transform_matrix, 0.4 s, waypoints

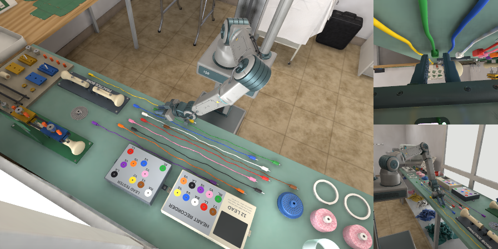R 442 -199 22, 5 -84 -54, 100 7 -1, 23. Base. Camera 951 207 958, -46 -22 -86, -49 87 5
matrix: -0.044 0.998 0.053 0.442 0.539 0.068 -0.840 -0.199 -0.841 -0.008 -0.541 0.022; gripper: 0.023
base: 0.000 0.000 0.000

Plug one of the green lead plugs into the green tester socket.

matrix: -0.043 0.998 0.054 0.442 0.539 0.069 -0.840 -0.209 -0.841 -0.007 -0.540 0.011
